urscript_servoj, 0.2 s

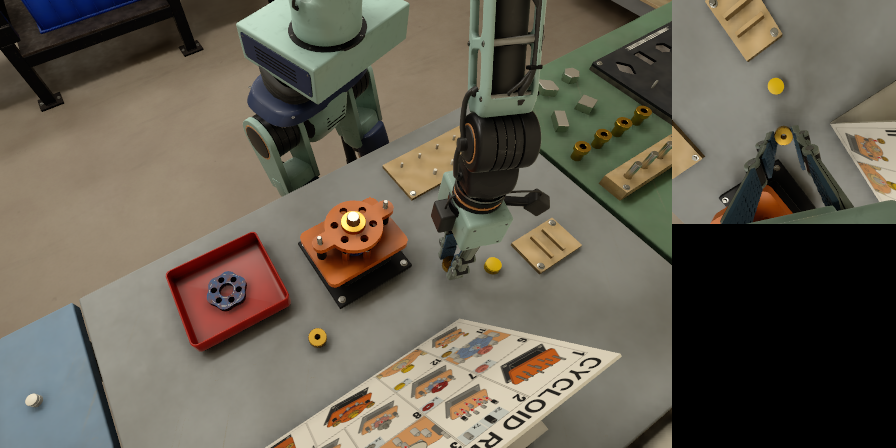R joints 5 40 -20 110 24 33 -97, 466 -167 50, 1 0 -100, 83 -56 1, 27. Torso joints 422. Base. Camera 566 -515 682, -39 36 -85, 73 69 -4
servoj([0.0801, 0.6960, -0.3570, 1.9222, 0.4233, 0.5830, -1.6859])
rq_move(205)
set_torso([0.422])
set_base([0.000, 0.000, 0.0000])

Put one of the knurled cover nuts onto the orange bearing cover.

servoj([0.0965, 0.5903, -0.3454, 1.9557, 0.3235, 0.6343, -1.8163])
rq_move(253)
